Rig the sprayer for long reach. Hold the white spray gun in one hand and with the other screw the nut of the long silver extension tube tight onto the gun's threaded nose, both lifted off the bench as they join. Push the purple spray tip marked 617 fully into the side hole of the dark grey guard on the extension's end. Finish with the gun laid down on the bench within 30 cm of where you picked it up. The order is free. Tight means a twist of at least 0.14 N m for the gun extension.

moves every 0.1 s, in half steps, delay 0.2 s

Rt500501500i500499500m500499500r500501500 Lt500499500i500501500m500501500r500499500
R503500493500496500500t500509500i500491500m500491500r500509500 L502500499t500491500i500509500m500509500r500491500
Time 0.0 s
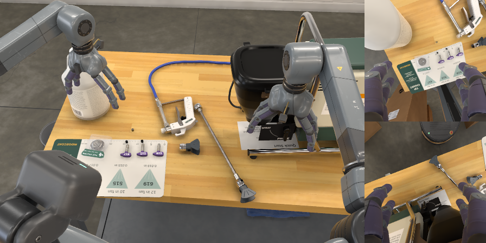C548 R566709427500600500409500541151t522413676i522587676m478587676r478413676e579667325 L423712475500600500591500459151t522588676i522412676m478412676r478588676e346661404

R507500486500492500500t500512500i500488500m500488500r500512500 L502502496t500488500i500512500m500512500r500488500
R513498475501486502500t500511500i500489500m500489500r500511500 L506506494t500489500i500511500m500511500r500489500
R519498466502480503500t500508499i500490499m500490499r500510499 L507506493500498500500t500492500i500511500m500511500r500489500
R523500462502474503500t500505500i500489500m500489500r500511500 L506506491t500495500i500511500m500511500r500489500
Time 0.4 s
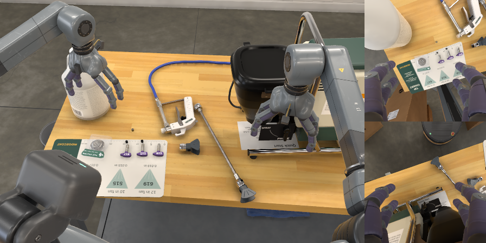C548 R567710425500600500407500537136t522423676i522577676m478577676r478423676e579667323 L423712475500600500591500459136t522578676i522422676m478422676r478578676e345661404

R523502459501470502500t500505500i500489500m500489500r500511500 L508508490500498500500t500495500i500511500m500511500r500489500
R522500460501468502500t500506500i500488500m500488500r500512500 L510512489500496500500t500494500i500511500m500511500r500489500
R521500463502470503500t500508500i500489500m500489500r500511500 L510512489500496500500t500493500i500511500m500511500r500489500
R519500464502470503500t500508500i500489500m500489500r500511500 L511514488500496500500t500492500i500511500m500511500r500489500
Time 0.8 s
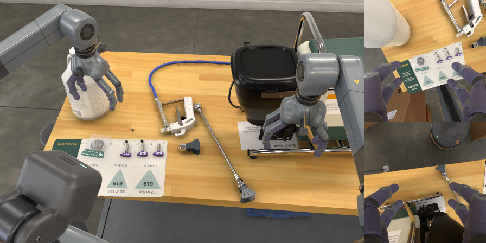C548 R571710417498600502401498517116t522430676i522565676m478565676r478435676e583668315 L425714473500600500592500461116t522570676i522435676m478435676r478565676e345662404

R518500465502468503500t500508500i500488500m500488500r500512500 L513516487500496500500t500492500i500511500m500511500r500488500
R516502466502468503500t500508500i500488500m500488500r500512500 L515516486500496500500t500491500i500512500m500512500r500488500
R517504468501470502500t500509500i500488500m500488500r500512500 L516516485500494500500t500491500i500512500m500512500r500488500
R517504468501470502500t500510500i500488500m500488500r500512500 L515518483500494500500t500491500i500512500m500512500r500488500
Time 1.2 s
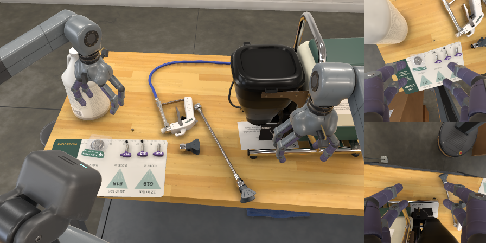C548 R575710409495600503400495492092t522440676i522551676m478551676r478449676e586669305 L427717471500600500593500464094t522561676i522448676m478448676r478552676e345662404

R515504469502470503500t500509500i500488500m500488500r500512500 L515520483500494500500t500491500i500512500m500512500r500488500
R513506468502468503500t500511500i500488500m500488500r500512500 L515522483500492500500t500489500i500512500m500512500r500488500
R511508469501468502500t500512500i500488500m500488500r500512500 L515522483500492500500t500488500i500512500m500512500r500488500
R509510470501470502500t500512500i500488500m500488500r500512500 L514520484500492500500t500488500i500513500m500513500r500487500
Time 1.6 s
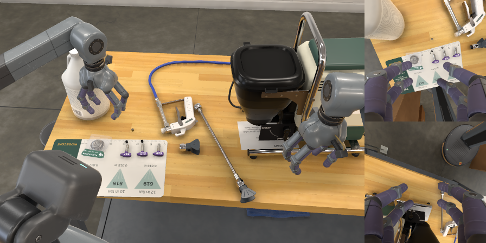C548 R579711402493600503405494469067t522451676i522538676m478538676r478463676e588670298 L431722467500600500595500468069t522549676i522462676m478462676r478538676e346663404

R506514472502470503500t500512500i500495500m500495500r500506500 L515522486499492498500t500488500i500511500m500511500r500489500
R500520478502470503500t500512500i500495500m500495500r500505500 L515524486499492498500t500487500i500506500m500506500r500494500
R494524483502468503500t500512500 L515524486500492500500t500487500i500504500m500504500r500496500
R488526493502468503500t500504499i500490498m500490498r500509498 L513524487500494500500t500496499i500507498m500507498r500493498
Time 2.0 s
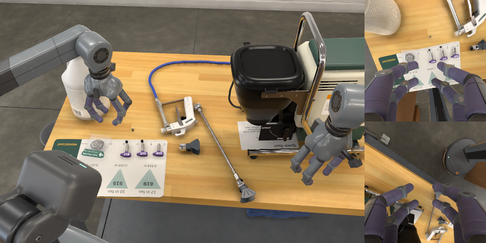C548 R580714396490599503415493447041t522466676i522526676m478526676r478474676e589671291 L434727464500600500597500475040t522534676i522475676m478475676r478524676e346665405

R484526501501470502500t500513495i500477491m500477491r500523491 L510524486500494500500t500487495i500522492m500522492r500478492
R481524507501470502500t500505499i500494498m500494498r500506498 L510526489500492500500t500495498i500506498m500506498r500494498
R479520511502468503500t500501501i500507502m500507502r500494502 L510528489500492500500t500486496i500514494m500514494r500486494
R478520514502468503500i500514505m500514505 L510528489500492500500t500503503i500487504m500487504r500513504
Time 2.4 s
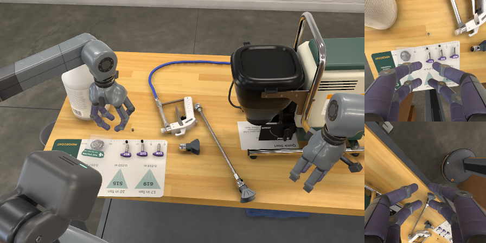C548 R578719394488599502431493428014t522479674i522512672m478512672r478488672e589672289 L437732460500600500598500480014t522521674i522488672m478488672r478512672e347666405

R479520516502470503500 L510526489500494500500
R479520516504470502500 L510528489500494500500
R479518516504470502500 L508528490500494500500
R480516517501470502500r500499500 L507528493500494500500
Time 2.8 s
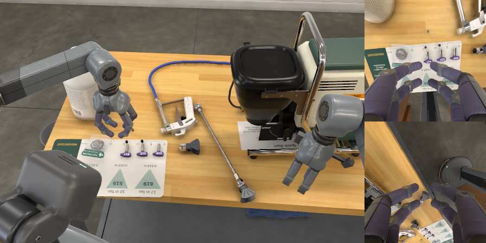C548 R573724398485599500450492414027t522477676i522523676m478523676r478478676e588674293 L439738458500600500599500485021t522521676i522481675m478481675r478519675e347668406

R479518519501468502500e496500524 L507528496502494499500e504500502
R479520519504468502500 L504530495502494499500
R479518519504470502500 L504530495500496500500
R480520517502470503500 L502530496500496500500
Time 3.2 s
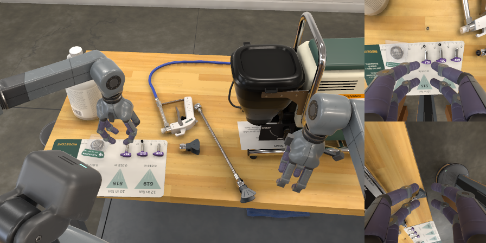C548 R568728401484599498473493404028t522476676i522523676m478523676r478477676e588675298 L441745457500600500600500490025t522522676i522478675m478478676r478522675e348669406

R481522519502468503500 L502530496
R480522520504468502500 L501528497
R478522521504470502500 L500526500
R480524520502470503500 L500524500
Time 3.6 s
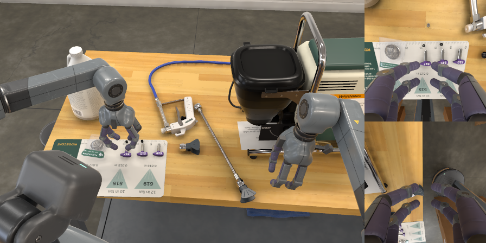C548 R564733406482598495497495400028t522476676i522523676m478523676r478477676e586677303 L441752456500600500600500492025t522522676i522478675m478478676r478522676e349671406

R481526522502470503500 L499522498
R482528524503470501500 L500518500
R483530525503468501500 L500516500
R482534528504468502500 L500514500
